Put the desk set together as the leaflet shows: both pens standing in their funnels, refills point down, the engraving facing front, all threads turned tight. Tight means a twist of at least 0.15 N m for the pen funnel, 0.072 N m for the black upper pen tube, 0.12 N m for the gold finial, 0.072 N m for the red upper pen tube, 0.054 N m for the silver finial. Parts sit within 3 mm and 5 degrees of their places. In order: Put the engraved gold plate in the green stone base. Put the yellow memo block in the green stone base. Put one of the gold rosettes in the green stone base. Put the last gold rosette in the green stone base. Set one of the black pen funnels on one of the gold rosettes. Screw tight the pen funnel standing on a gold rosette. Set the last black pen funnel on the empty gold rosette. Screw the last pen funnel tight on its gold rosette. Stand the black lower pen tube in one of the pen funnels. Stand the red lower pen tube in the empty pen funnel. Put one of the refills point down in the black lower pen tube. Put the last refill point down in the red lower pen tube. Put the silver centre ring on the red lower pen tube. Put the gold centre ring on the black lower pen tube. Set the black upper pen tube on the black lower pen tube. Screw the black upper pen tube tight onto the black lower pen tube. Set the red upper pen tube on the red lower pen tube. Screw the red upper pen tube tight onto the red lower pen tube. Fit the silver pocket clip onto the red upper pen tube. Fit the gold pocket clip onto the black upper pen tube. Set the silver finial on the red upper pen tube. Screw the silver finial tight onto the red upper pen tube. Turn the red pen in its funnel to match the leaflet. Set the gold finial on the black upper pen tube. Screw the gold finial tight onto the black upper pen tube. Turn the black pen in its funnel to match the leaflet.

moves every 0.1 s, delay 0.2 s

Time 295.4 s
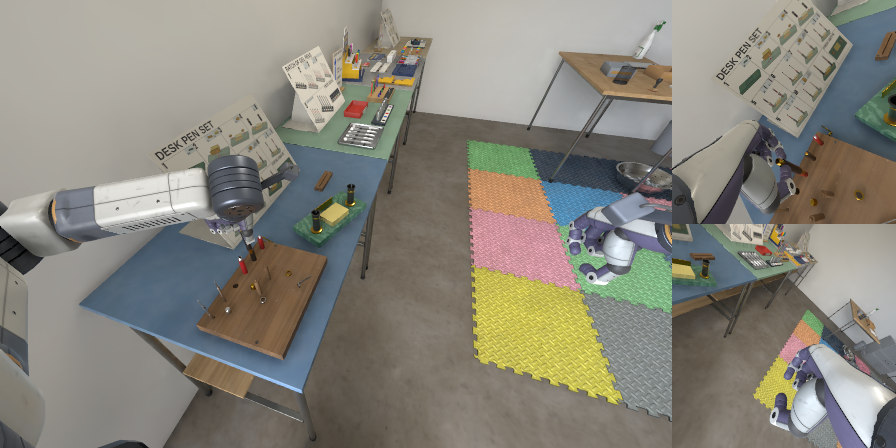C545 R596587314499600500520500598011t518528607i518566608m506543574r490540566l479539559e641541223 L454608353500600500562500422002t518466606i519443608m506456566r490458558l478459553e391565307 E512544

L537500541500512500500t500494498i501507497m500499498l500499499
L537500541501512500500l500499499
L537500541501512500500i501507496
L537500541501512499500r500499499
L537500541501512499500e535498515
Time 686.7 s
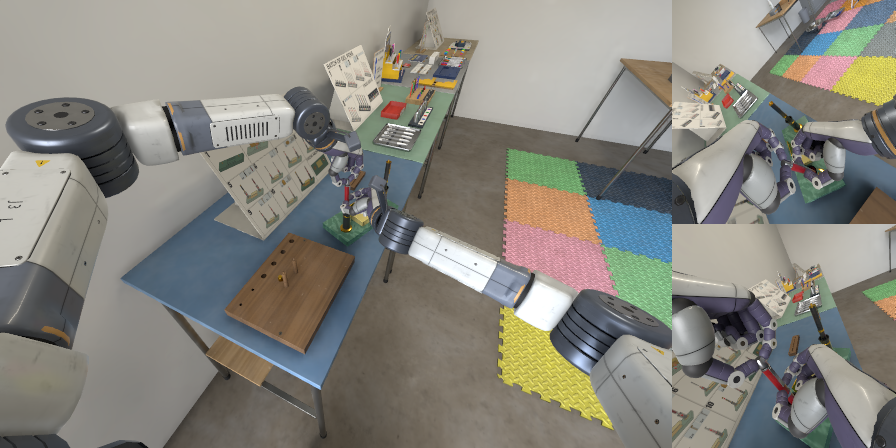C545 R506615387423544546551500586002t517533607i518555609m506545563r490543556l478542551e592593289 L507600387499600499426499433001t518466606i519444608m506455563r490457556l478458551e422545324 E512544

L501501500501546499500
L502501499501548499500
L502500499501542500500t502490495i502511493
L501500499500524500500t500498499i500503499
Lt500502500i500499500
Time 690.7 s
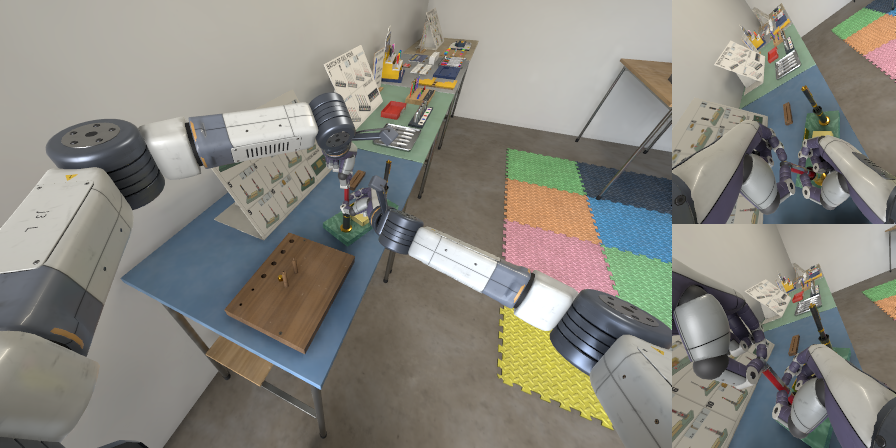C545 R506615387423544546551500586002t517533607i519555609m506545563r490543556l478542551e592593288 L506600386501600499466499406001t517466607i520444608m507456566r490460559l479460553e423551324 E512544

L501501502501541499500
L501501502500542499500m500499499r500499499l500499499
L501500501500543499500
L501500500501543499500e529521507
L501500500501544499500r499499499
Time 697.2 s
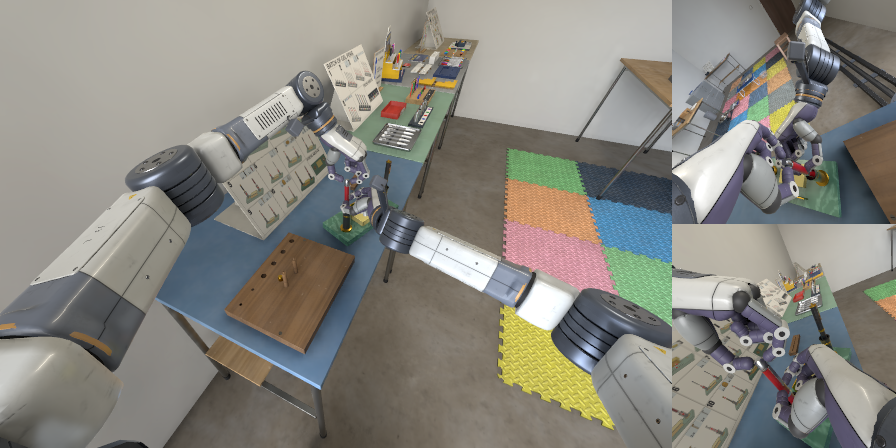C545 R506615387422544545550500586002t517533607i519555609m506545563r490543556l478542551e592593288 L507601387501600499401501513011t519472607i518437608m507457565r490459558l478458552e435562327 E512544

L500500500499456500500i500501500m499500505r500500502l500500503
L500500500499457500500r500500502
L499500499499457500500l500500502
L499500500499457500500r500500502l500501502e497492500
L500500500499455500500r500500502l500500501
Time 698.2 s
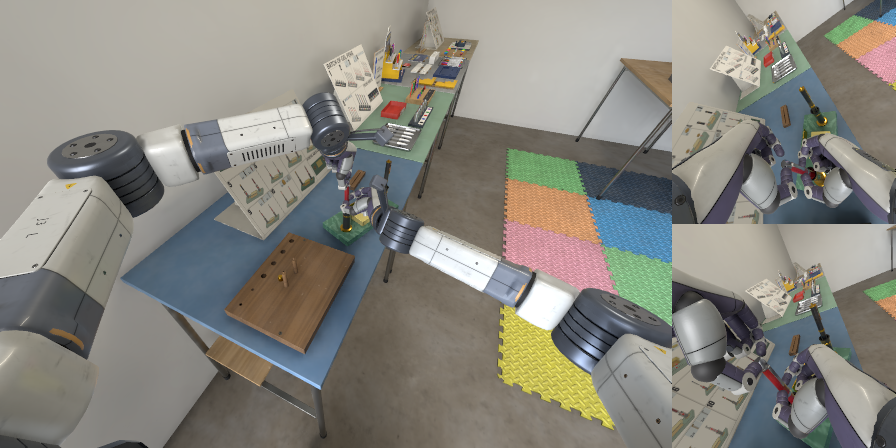C545 R506615387422544545550500586002t517533607i519555609m506545563r490543556l478542551e593593289 L506600386503600499497499400009t518470606i518436608m506457574r490460565l478460559e431553326 E512544

L500501498498447502500e554500503
L501501498497446502500t500500499i501505500
L501501498498446501500t500502500i500505500
L501502497498453501500i500505500
L501501498498474501500i500505500
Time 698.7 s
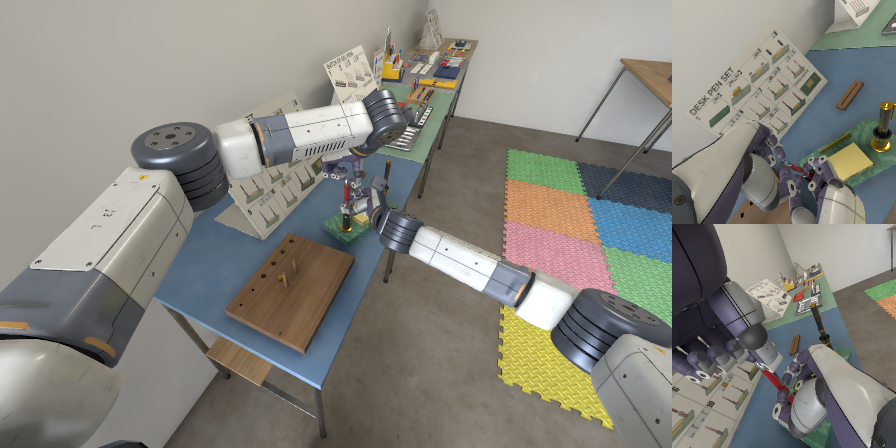C545 R506615387422544545550500586002t517533607i519555609m506545563r490543556l478542551e592593289 L506600386503600500582498443004t517468606i519441608m506457574r490460566l478460559e458554327 E512544

L500500499499498501500i500505500
L499500500500524500500t501498499i501502498e472496505
L499501501501543499500t501494497i501505496m500500497r500500498l501500498
L498501501501551499500t501493497i501505496r500500497e444493505
L499500501501553499500t500493497i501507496m500500497l501500497
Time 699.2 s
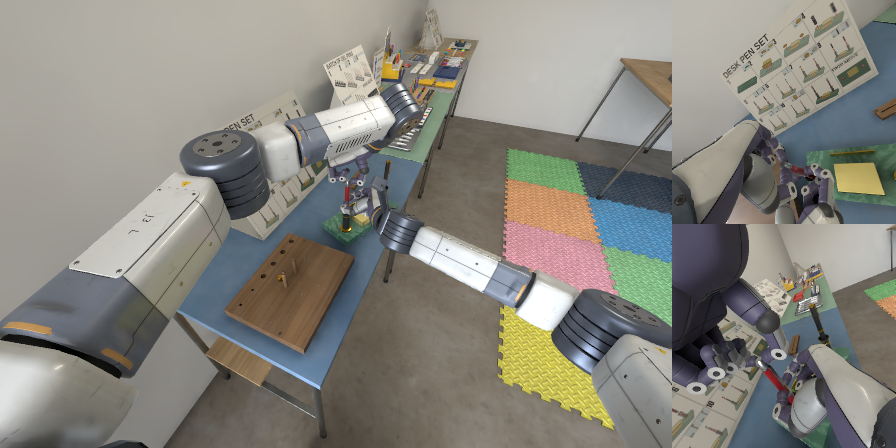C545 R506615387422544545550500586002t517533607i519555609m506545563r490543556l478542551e592593289 L506600386502600499591498458004t517470607i519446609m506457574r490460566l478460559e461554327 E512544

L500500501501553500500t500493496i502509494m500500497r500500497
L500501502501552499500t500491495i503511493m500500497r500500497l500500498e451503495
L500501502500553499500t500490494i503512492m500500497l500500498
L500501501501552499500t500489493i503514491m500500497r500500497l500500498
Re501501500 L500501501501549499500t500488493m500500497l500499498e471506493
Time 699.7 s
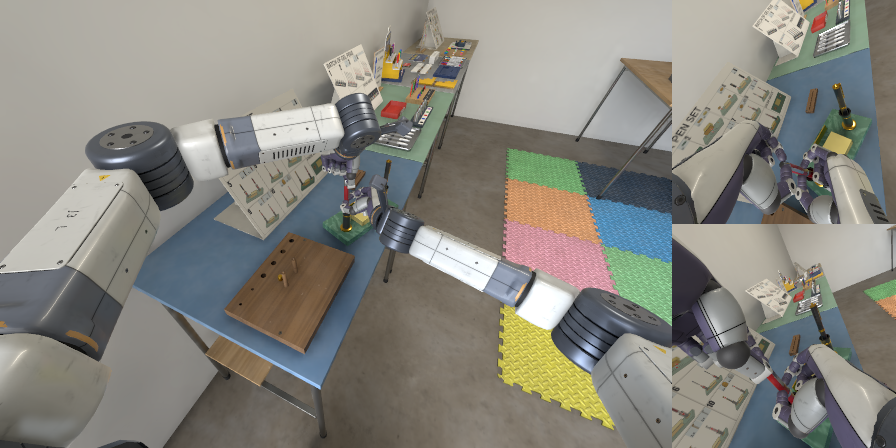C545 R506615387422544545550500586002t517533607i519555609m506545563r490543556l478542551e592593289 L506600386502600499517499401001t519467606i519444608m506457570r491460562l479460556e433552327 E512544

Re501501500 L500501502501546499500m500500497r499500497l500499498e480502494
L500501502501544499500m500500497l500499498
L500500502500543498500
L500500502500543498500m500499498r500499499l500499498
L500500502501543499500
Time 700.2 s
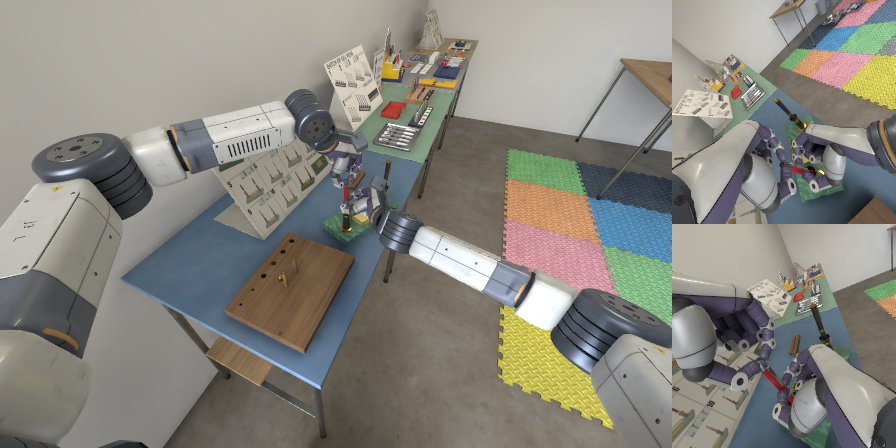C545 R506615387422544545550500586002t517533607i519555609m506545563r490543556l478542551e592593289 L507600386501600499428500431001t519466607i519444608m506457565r490460558l478459553e421557324 E512544

L501500502501544499500
L501500501500543499500i503514490m500499499r500499499
L500501501500543499500
L500501500500537499500
L500500501500520499500r500498499
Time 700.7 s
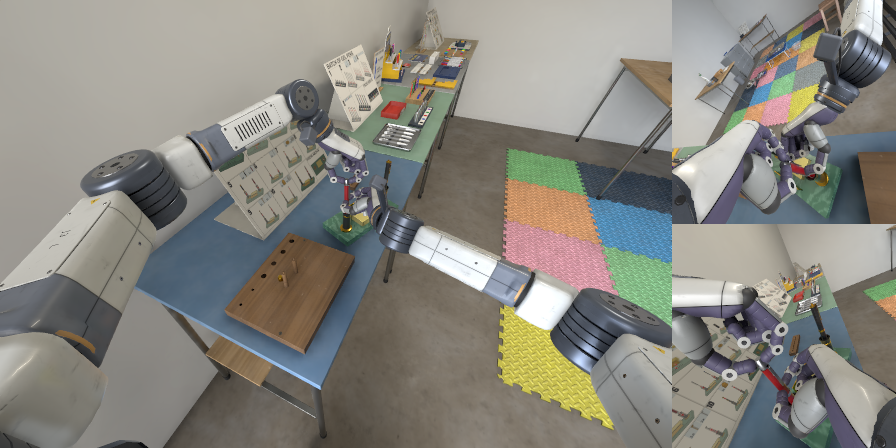C545 R506615387422544545550500586002t517533607i519555609m506545563r490543556l478542551e592593289 L507600386501600500400501496002t519466607i519444608m506456563r490459557l478458551e432562326 E512544

L500500501499506500500
hold
hold
R500501499500500500500 L500500500500500500500
hold
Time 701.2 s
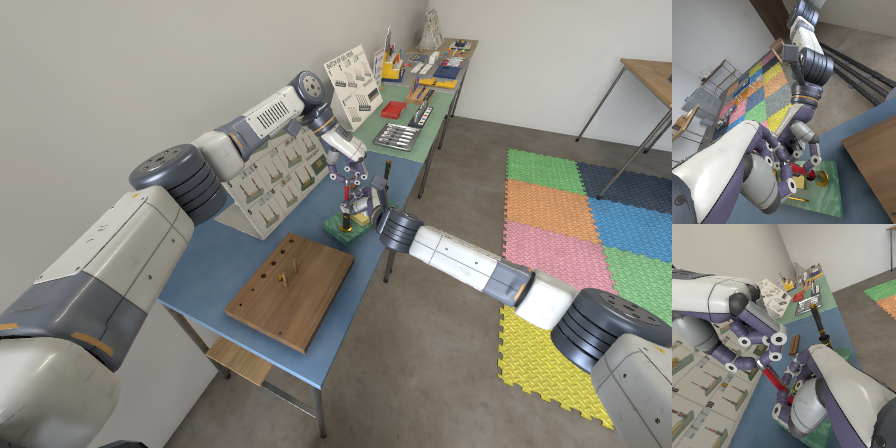C545 R506615387422544545551500586002t517533607i519555609m506545563r490543556l478542551e592593289 L507600386502600499405502530002t519466607i519444608m506455562r490457556l478458551e445560328 E512544

hold
hold
L500500500500500500500
hold
hold
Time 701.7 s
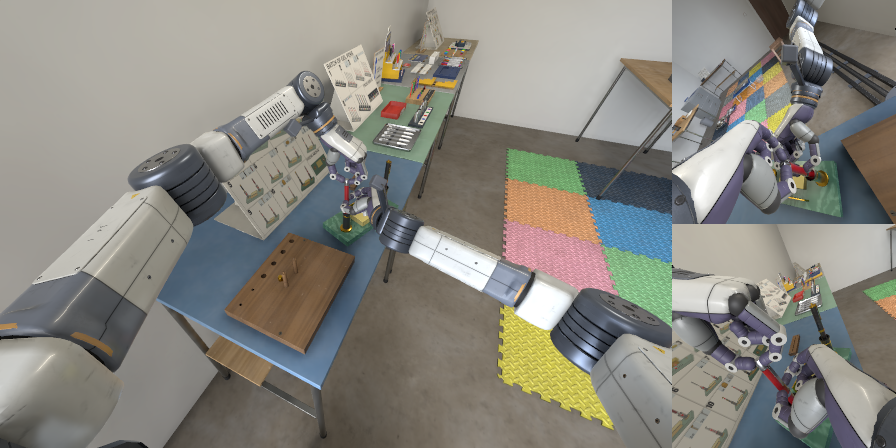C545 R506615387422544545551501586002t517533607i519555609m506545563r490543556l478542551e592593289 L507600386502600500405502530002t519466607i519444608m506455562r490457556l478458551e444561328 E512544

R500500499
Lt499490495i503512492
L500500501499499500500t500496498i501505498
L501500501t500501500i500499500
L501500501500498500500t500503500i500497500
L500501501500496500500t500506502i499495500
L499501501499483500500t499506500i499491499m500501505r500501502l500501501
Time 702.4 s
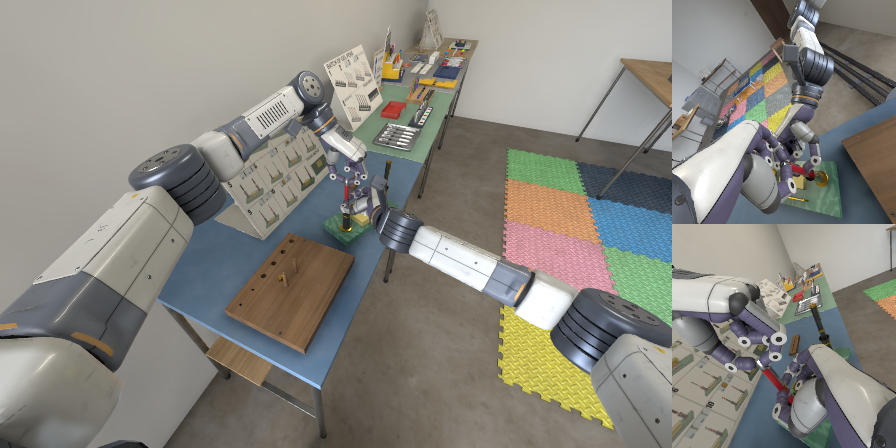C545 R506615387422544545551501586002t517533607i519555609m506545563r490543556l478542551e592593289 L507600386502600499404502530002t519467607i519444609m506455562r490457556l478458551e445561328 E512544

L499500501499467501500t499502499i499494499m500501506r500502506l501502505
L498500500499458500500t499498499m500500506r500501505l500501504
L499500499499456500500m500500506r500501503l500501503e457496491
L499500499499456500500i500501500m500500505r500502504l501502503
L500499500499456500500m500501505l501502503
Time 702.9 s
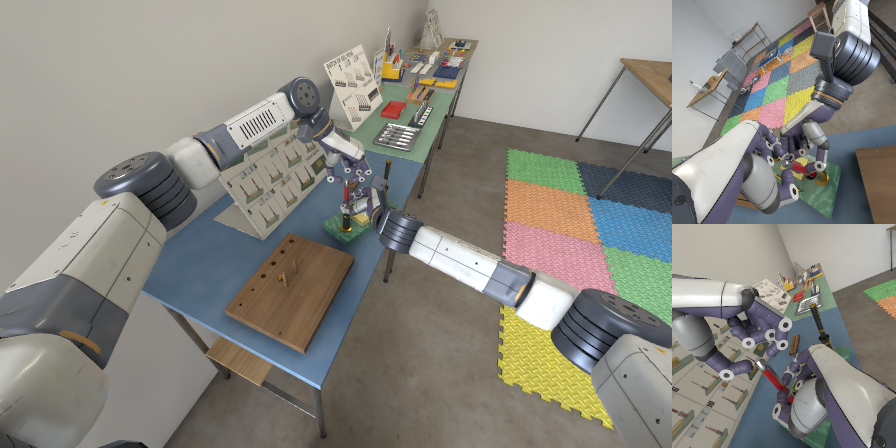C545 R506615387422544545551500586002t517533607i519555609m506545563r490543556l478542551e593593289 L507600387502600499402501480010t518471607i518436608m506456568r490459561l478460555e427562325 E512544

L500500500499457500500m500500502
L499500500499457500500m500500502r500500502
L499500500499455500500m500500501l500499501
L500500499499453500500
L500500499499450501500r500499501
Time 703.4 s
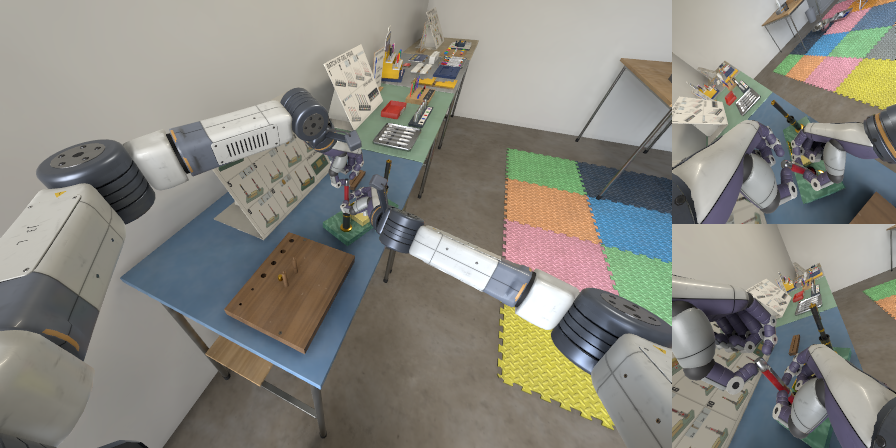C545 R506614387422544545551500586002t517533607i519555609m506545563r490543556l478542551e593593289 L506600387502600499447500415008t518470607i518436608m506456574r490461565l479462558e422555324 E512544

L500500499499448501500l500500501
L500500499499446501500l500500501
L500500499498446502500t500495500i501505500
L501500499498447502500
L501501498498447501500t500497500e555501499
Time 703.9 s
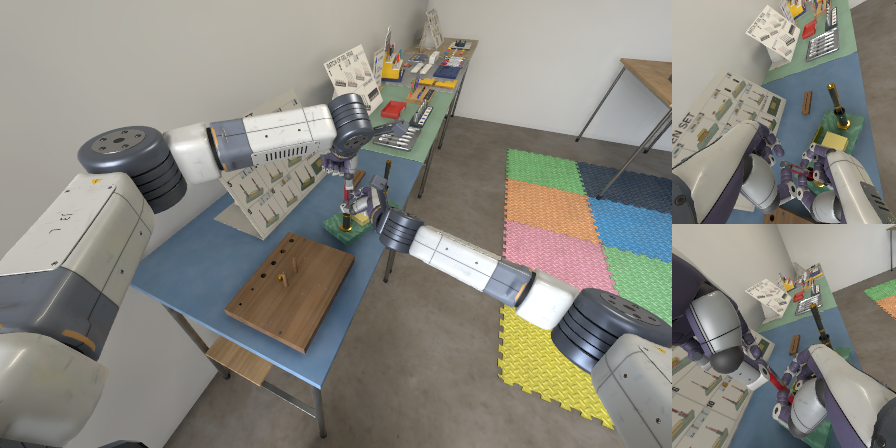C545 R506614387422544545551500586002t517533607i519555609m506545563r490543556l478542551e592593289 L506600386503600499538498408008t517469607i518436608m506457574r490460566l479461559e441553328 E512544

L501502498498446501500t500502499i500505500e559494494
L501501497498455501500i500505500
L501500498499476501500i500505500
L500500499499501501500t501497499i501503498m500500499l500500499
L499500501500526500500t501490496i501506495m500500497r500500497l500500498e472493505
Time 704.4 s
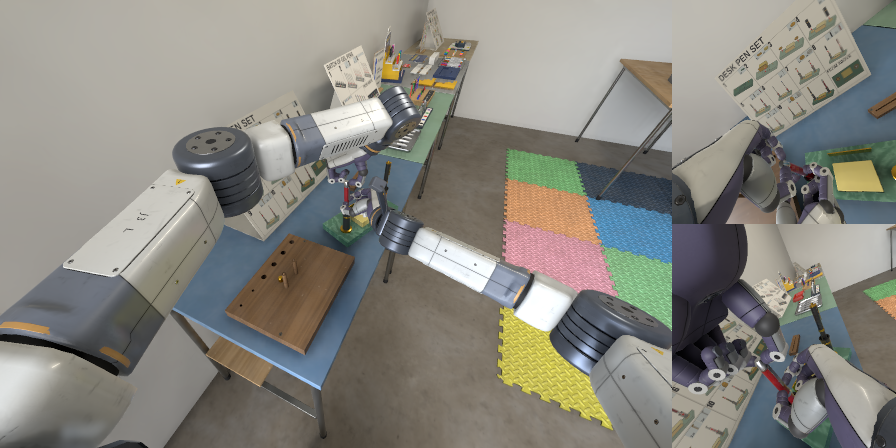C545 R506616387422544545551501586002t517533607i519555609m506545563r490543556l478542551e592593289 L506601386503600500596498471004t517469606i518444608m506457574r490460566l479461560e465554326 E512544

L498500502501544499500t501492497l501500497
L498500501501551499500t501491496i502509495m500500497
L499500501501553500500t501491496i502511494m500500497r500500497l501499497
L500500501501553500500t501489495i503512493m500500497
L500501501501553499500t501488494i503513492m500500497r499500497l500500498
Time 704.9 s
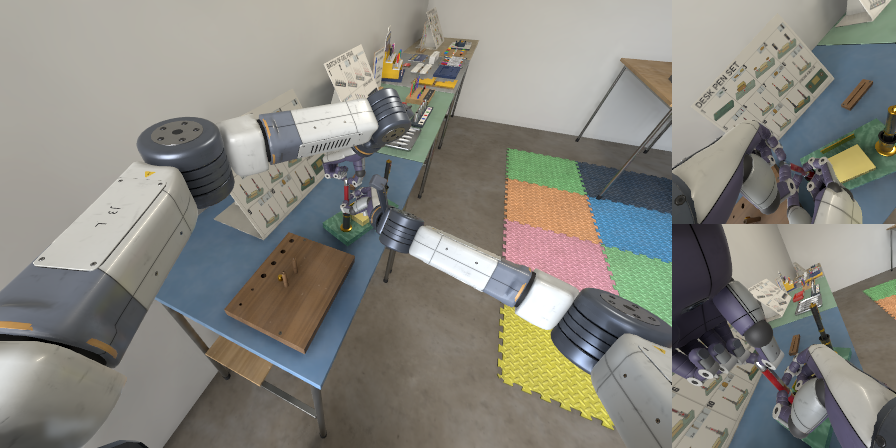C545 R506615387422544545551501586002t517533607i519555609m506545563r490543556l478542551e592593289 L506600386502600499567498426001t518466606i518443608m506457571r491460563l479461557e449551328 E512544

L500501501501553499500t501486492i503515490m500500497r499500497l500500498
L500501501501553499500m500500497l500500498
Re500499500 L501501502501550499500m500500497r500499497l500499498e472508493
L501501502501547499500m500500497l500499498
L501500501500545498500
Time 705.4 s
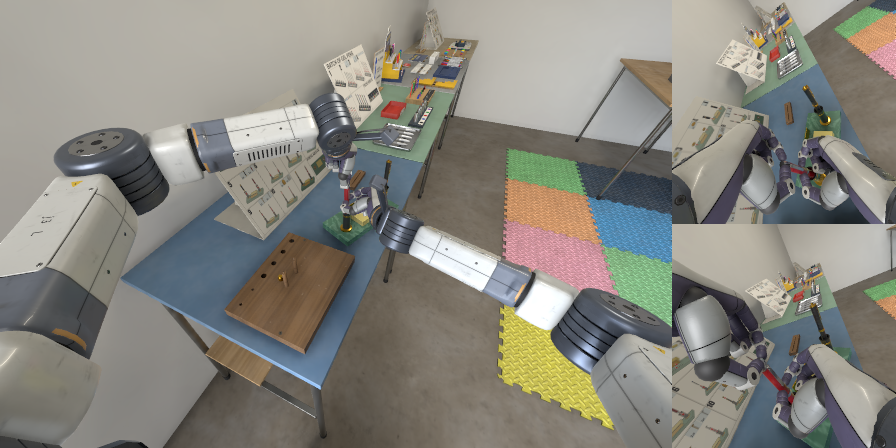C545 R506615387422544545551500586002t517533607i519555609m506545563r490543556l478542551e592593289 L506600386501600499467499406001t517466606i519444608m506456566r490460559l479460553e423555325 E512544

L500500501500544498500
L501500501501543499500t502486492m500499499r500499499l500499499
L501500501501544499500
L501500501501544499500
L501500501500545498500r500499499
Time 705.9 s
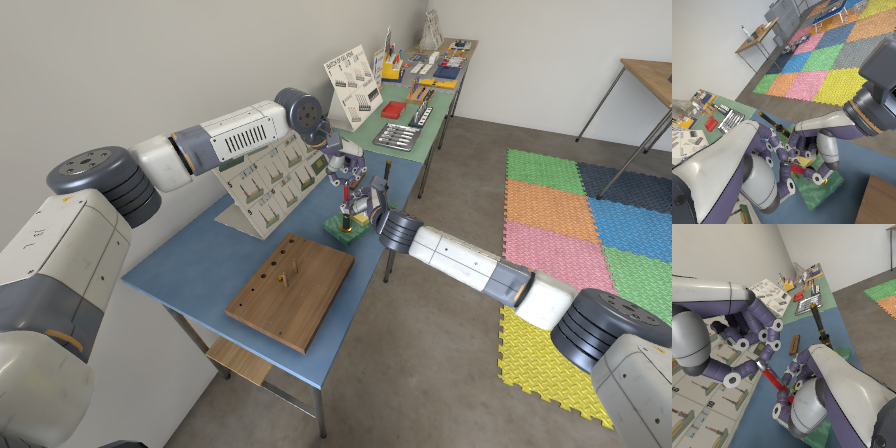C545 R506615387422544545551501586002t517533607i519555609m506545563r490543556l478542551e592593289 L507600386501600499408500460001t517466606i520444608m506456563r490459557l478459551e425561325 E512544

L501500500500544499500i502514490
L501500500500532499500t501493497i501507496
L501500500500515500500t500501500i501500500r500501500
Lt500503500i500498500
L500500499500499500500t500505502i500495500
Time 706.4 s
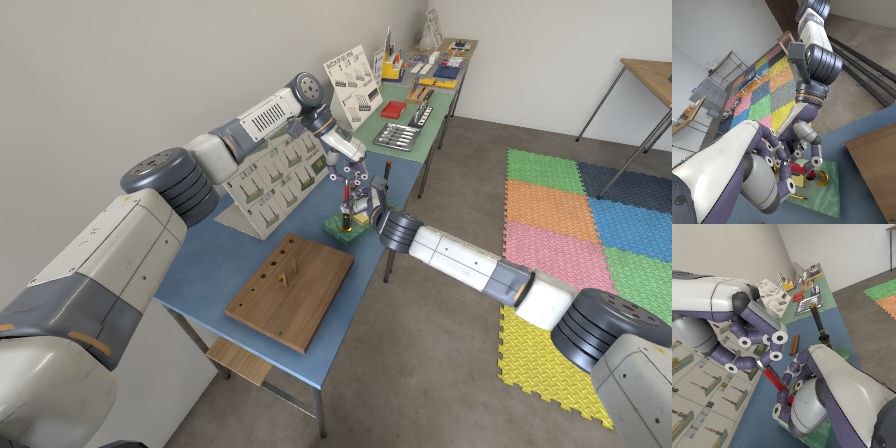C545 R506615387422544545551501586002t517533607i519555609m506545563r490543556l478542551e592593289 L507600386502600499403502526001t518466606i519444609m506455563r490458556l478458551e443561328 E512544

L500501500499487500500t500506501i499492499m500501503r500501502l500501502e480501499
L500501501499470500500t500503500i499494500m500500506r500501506l500501503
L498500501499459501500t500499499i498497500m500500506r500501505l501503504
L498500500499456500500m500500506l501501505
L499500500499456499500m500500505r500500502
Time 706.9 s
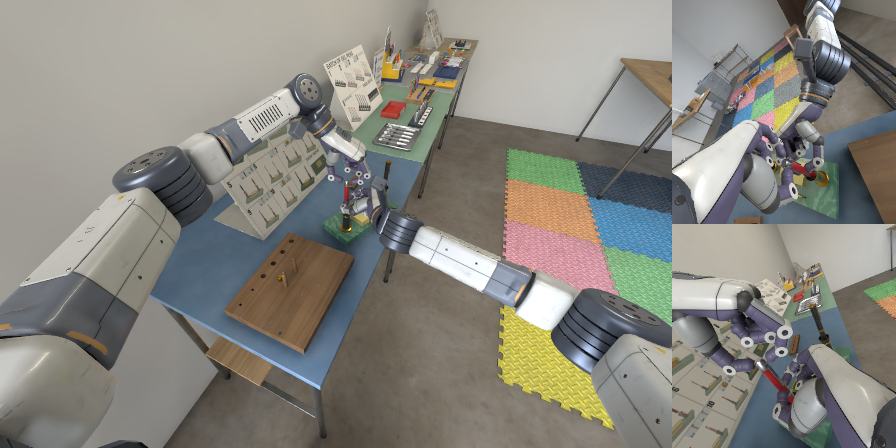C545 R506615387422544545550501586002t517533607i519555609m506545563r490543556l478542551e592593289 L507600387502600499400502509011t518472607i519437608m506456566r490459558l478459552e436561327 E512544

L500500499499457500500m500501504r500500502l500500503e474485493
L499500499499457500500m500500503
L499499500499457500500r500500502l500500502e495490499
L500500500499455500500r500500502
L500500500499454501500
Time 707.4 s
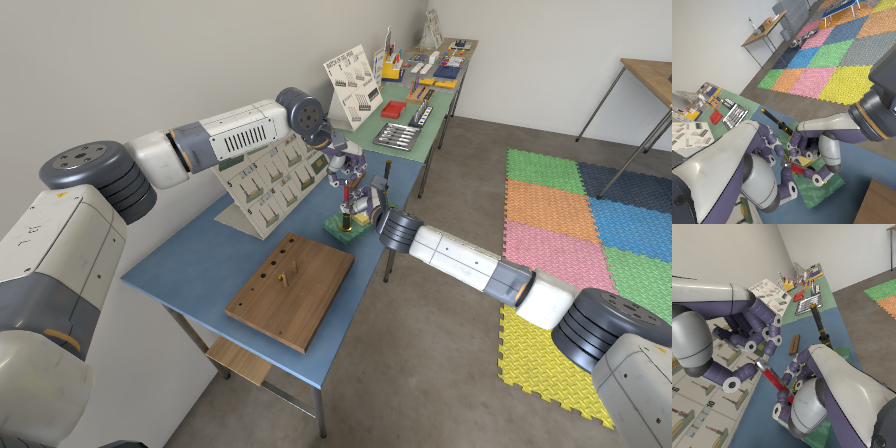C545 R506614387422544545551501586002t517533607i519555609m506545563r490543556l478542551e593592289 L506600387502600499431500428008t518470607i518436608m506457574r490460563l478461558e420556324 E512544

L500500500499451501500r500500502
L500500499499448501500
L500500499499447501500e541491507
Rt498509495i504482485 L500500499499446501500t500495500i501506500
L500500499498446501500
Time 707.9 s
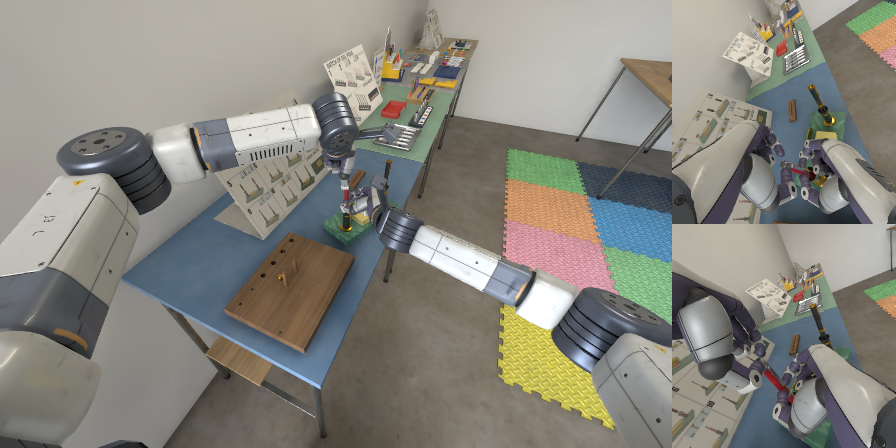C545 R506614387422544545551500586002t517533607i519555609m506545563r490543556l478542551e593592289 L506600386503600499513499401008t518469607i518436608m506456574r490460566l478461559e434552327 E512544

L501501498498447501500
L501501498498447502500t500502499i500506499e559502496
L501502497497450502500i500506499e558495491
L501501497498468501500t500502499i500501499
L501500499499492500500t501494497i501503497m500500499r500500499l500500499
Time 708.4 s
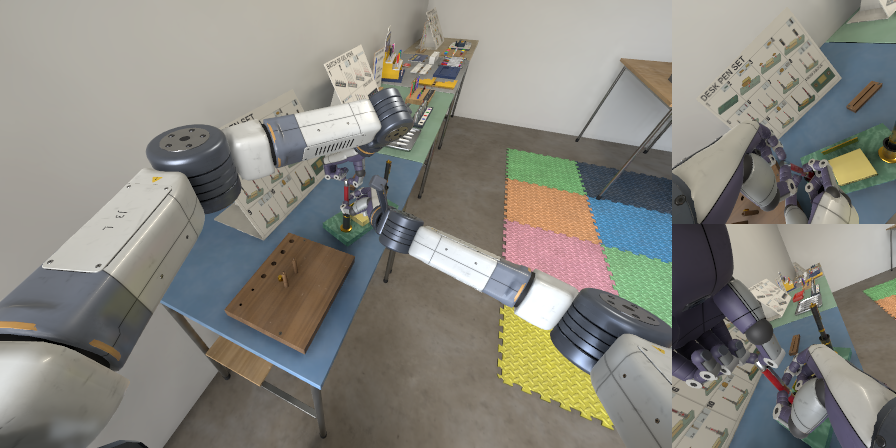C545 R506615387422544545551501586002t517533607i519555609m506545563r490543556l478542551e592593289 L506600386503600500585498447002t517466607i519442608m506456574r490460566l478461559e457553327 E512544

L499500500500520500500t501489495i502508494m500500497r500500497l500500497
L498500501501540500500t502486494i503513492l501500497
L498499501501550499500t501489494i502512492m500500497r500500497e447492506
L499500501500552499500t501488494i503514491m500500497r500500497l501499498
L500501501501553500500t501488493m500500497l500499498
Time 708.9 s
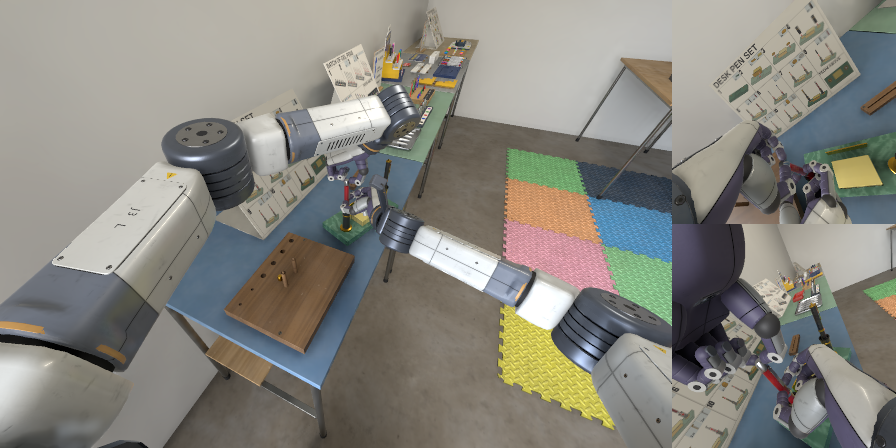C545 R506614387422544545551501586002t516533607i519555609m506545563r490543556l478542551e593592289 L506600386502600500578498438001t518466606i518443608m507456571r491460563l479461557e451550328 E512544

L500500501501554499500m500500497r500500497l500500498
L500500501501554499500m500500497r500500497l500500498
Rt499510494 L500500502501553499500
L500500502501550499500i503514490m500500497r499499497l500499498
Re501500499 L500500502501547499500e478508494
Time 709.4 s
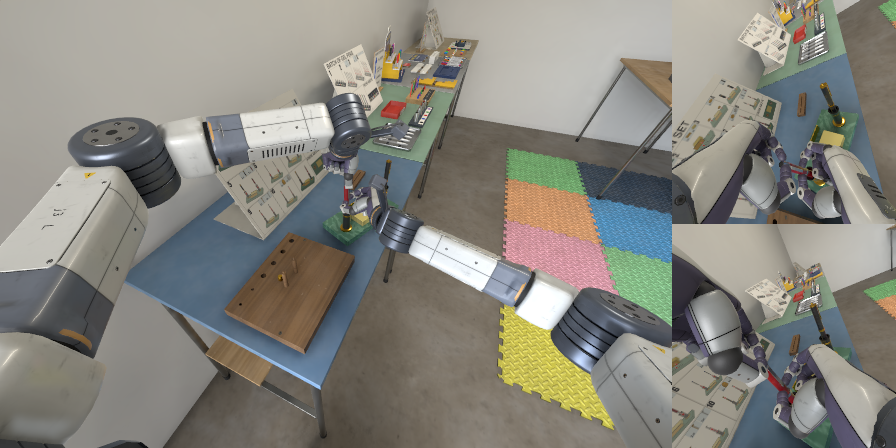C545 R506615387422544545551501586002t516533607i519555609m506545563r490543556l478542551e592593289 L506600386501600499501499400001t518466606i518443608m507456567r491460560l479460554e430551326 E512544

L500500502501545498500m500500497l500499498
L500500501501543498500
L500500501501543499500m500499498r500499499l500499499
L501500502501544499500
L501500502500544499500
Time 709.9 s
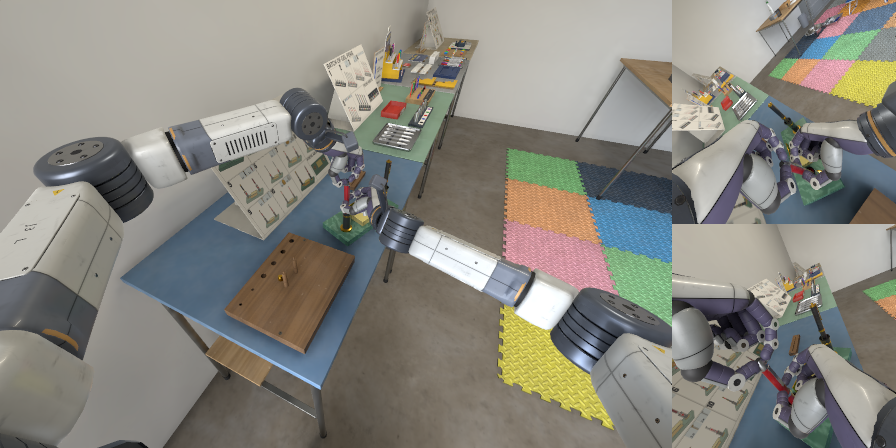C545 R506615387422544545551501586002t516533607i519555609m506545563r490543556l478542551e592593289 L507600386501600499420500441001t518466606i519444608m507456563r490459557l478459551e422558324 E512544

L501500501500545499500t500488493r500498499
L501500500501545499500
L501500500500539499500
L501500500500523499500
hold
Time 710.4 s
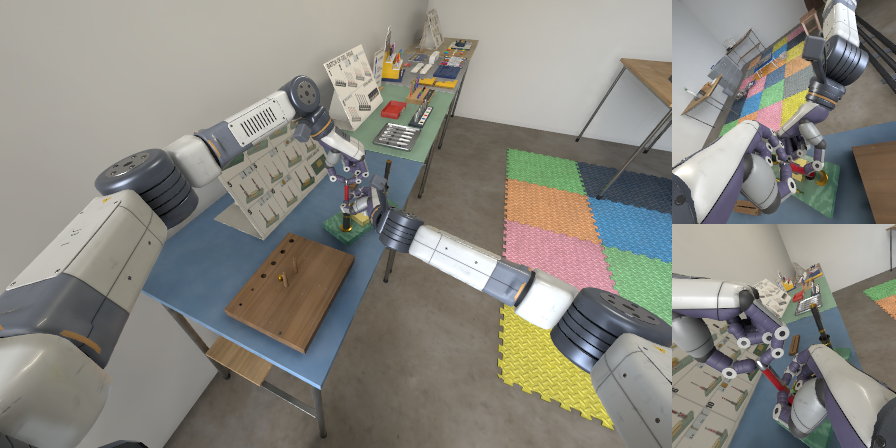C545 R506615387422544545551501586002t517533607i519555609m506545563r490543556l478542551e592593289 L507600386501600500401501510002t518466606i519444608m507455562r490457556l478458551e436562327 E512544

hold
hold
hold
L501500500
Rt500514492i505479483 Lt500491495i501510493
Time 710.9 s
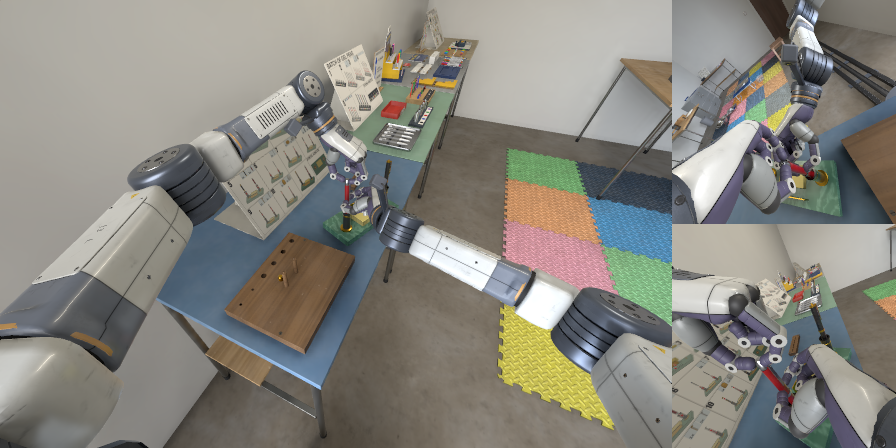C545 R507615387422544545551501586002t517533607i519555609m506545563r490543556l478542551e592592289 L507600386502600500405502530002t518466606i519443608m507455562r490457556l478458551e445560328 E512544

Rt501519488i506476478 Lt500497499i500503498
Ri506475477 L500500500499499500500t500501500i500499500
Rt501520487 Lt500504500i500497500
L501500501500499500500t500506500i500493500m500500501
L501500501500499500500t500506500i500492499m500501505r500501502l500500503
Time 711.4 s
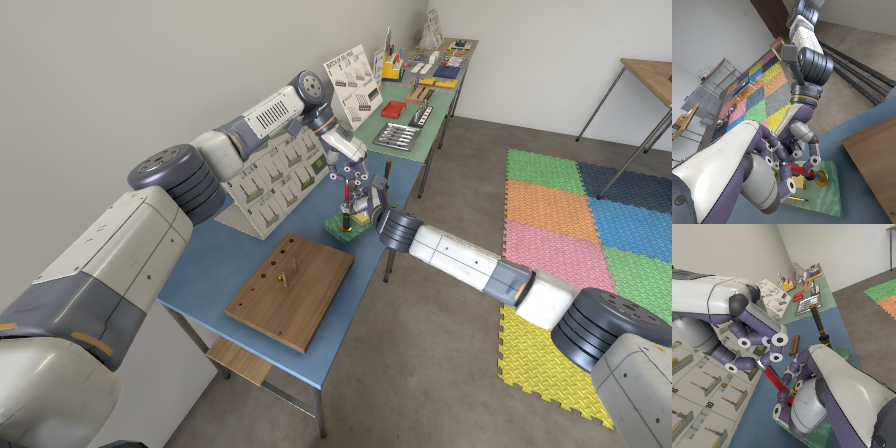C545 R507615387422544545551501586002t517533607i519555609m506545563r490543556l478542551e592592289 L507600386502600499404502529002t518466606i519443608m507455562r490457556l478458551e444560328 E512544

L500501500500495500500t500501500i500496499m500502507r500502506l501502505e491499500
L499501500499479500500i499499500m500502508r500502504l501502506e468501498
L498500501499463500500m500500506r500502507l500502503
L498500500499456500500m500499505l500500502
L499500499499455500500r500501505l500500502
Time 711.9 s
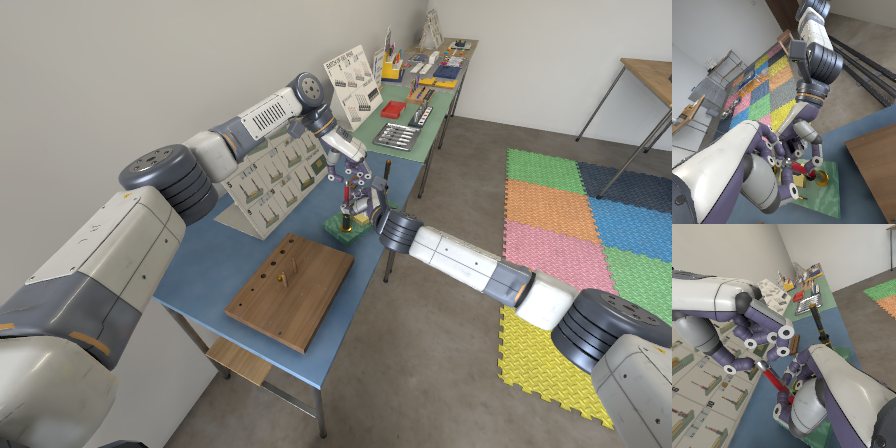C545 R506615387422544545551501586002t516533607i519555609m506545563r490543556l478542551e592593289 L507601387501600499400501508009t518470606i518436608m507457570r490459561l479460556e433561327 E512544

L500500500500456500500r500500502
L500500500500457500500e481483495
L499500499499458499500
L499500499499457499500l500501501e501491501
L500500500499455500500
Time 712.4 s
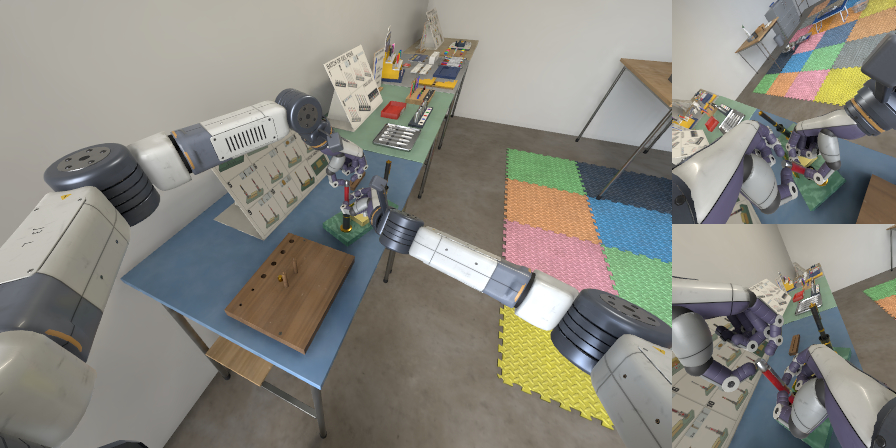C545 R506615387422544545550501586002t516533607i519555609m506545563r490543556l478542551e592593289 L506601387501600499426500433009t518470606i518436608m507456574r490460566l478460558e420555324 E512544

L500500500499453501500
L500500499499450501500l501500501e530489507
L500500499499447501500
L500500499498445501500
L501500499498444501500e554498505
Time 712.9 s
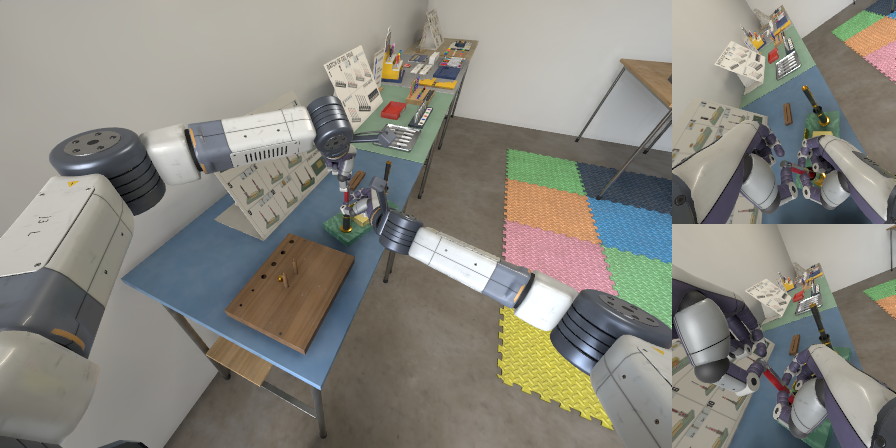C545 R506615387422544545551501586002t516533607i519555609m506545563r490543556l478542551e592593289 L506601386503600499503499400009t518470606i518436608m507456574r490460566l479461560e432551327 E512544

L501500499498445501500
L501500498498447502500
L501501497498450502500
L501501497498454501500
L501501497498469500500
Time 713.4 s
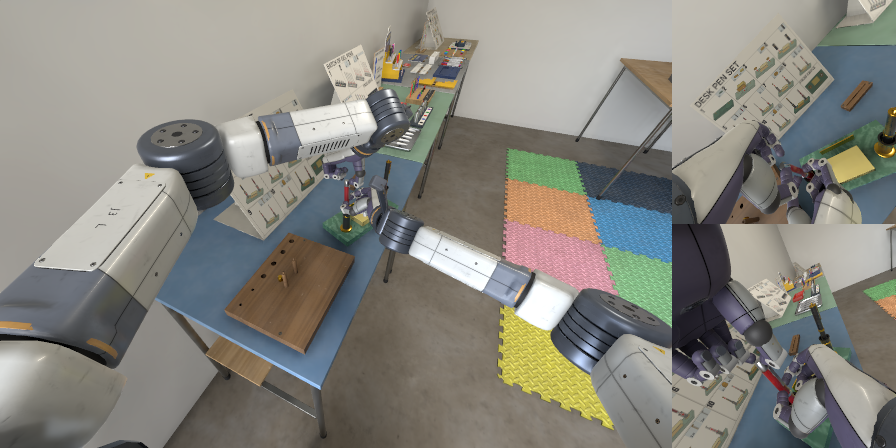C545 R506615387422544545551501586002t516533607i519555609m506545563r490543556l478542551e592593289 L506600386502600500586498449009t518470606i518436608m507456574r490460566l479461560e460553327 E512544

L501501498499487500500
hold
hold
hold
hold
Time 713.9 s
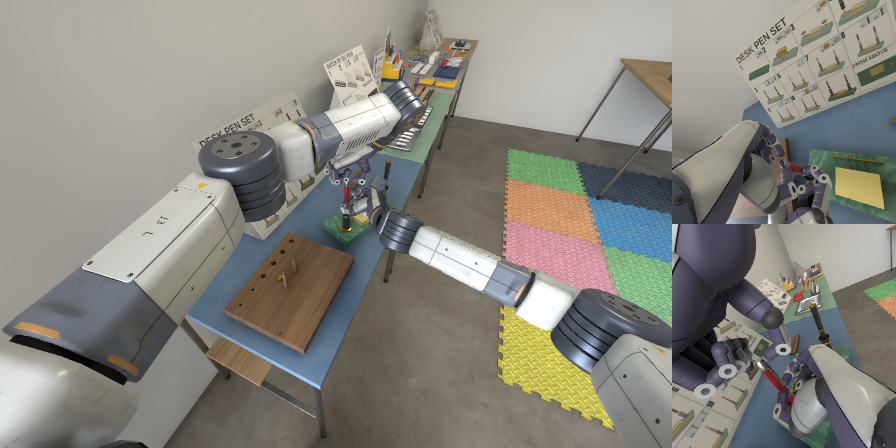C545 R506615387422544545551501586002t516533607i519555609m506545563r490543556l478542551e592593289 L506601385502600500599498484009t518470606i518436608m507456574r490460566l479461560e470554325 E512544

L499501500t500495501i501505500
hold
Li501506499
L500500499t499503500i500506500
Li500505500
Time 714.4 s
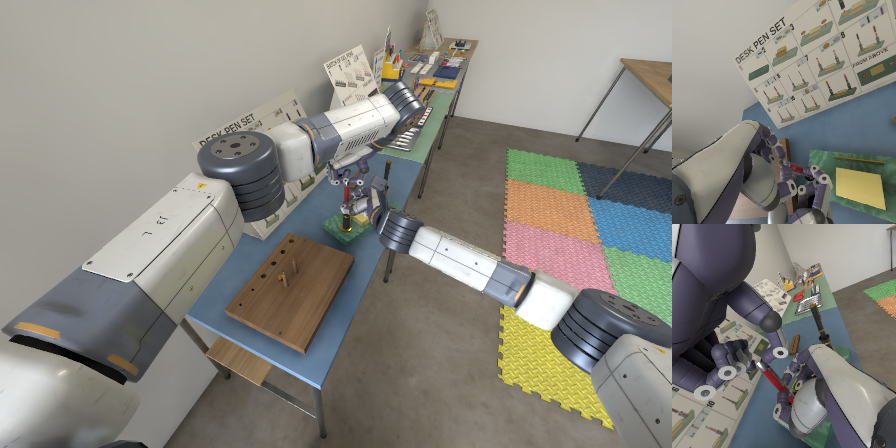C545 R506615387422544545550501586002t516533607i519555609m506545563r490543556l478542551e592593289 L506601385502600500599498483003t518466607i518440608m507456574r490460566l479461560e470554325 E512544

Lt500499498i500503498l500500499
Lt501489495i501506495m500500497r500499498l500500497
Lt501488495i502508494r500500497
Li502510494m500500497r500500497
L500500500t501490495i502511494m500500497r500500497l501499497
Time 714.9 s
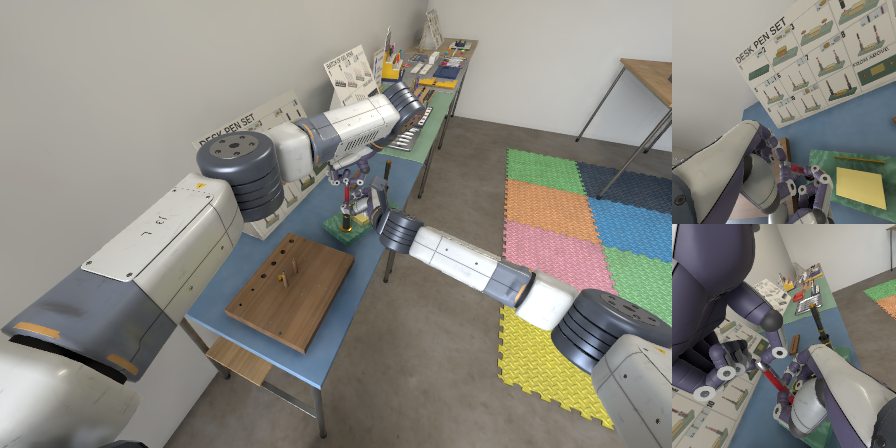C545 R506615387422544545551501586002t516533607i519555609m506545563r490543556l478542551e592593289 L506601385502600499599498483002t518467606i519444607m507456573r490460565l479461558e470554325 E512544

L500500500500503500500m500500497r500500497e496496501
L500500501500517500500m500500497r500500497e480496505
Rt503520487 L499500501501531500500t501490495m500500497r500500497l500500498
L498501501501538499500e456496508
L499500501501540499500t501488494i503512493m500500497r500499497l500500498
